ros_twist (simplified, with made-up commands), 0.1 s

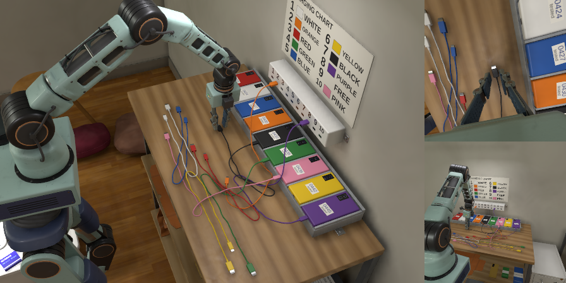R 570 207 37, -2 14 -99, 99 11 0, 24. Base. Camera 240 -873 1087, 19 68 -71, 96 -28 -1

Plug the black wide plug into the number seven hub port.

twist: {linear: {x: 0.002, y: 0.001, z: -0.035}, angular: {x: 0.00, y: 0.00, z: 0.00}}
gripper: {position: 0.024}
cmd_vel: {linear: {x: 0.000, y: 0.000}, angular: {z: 0.00}}
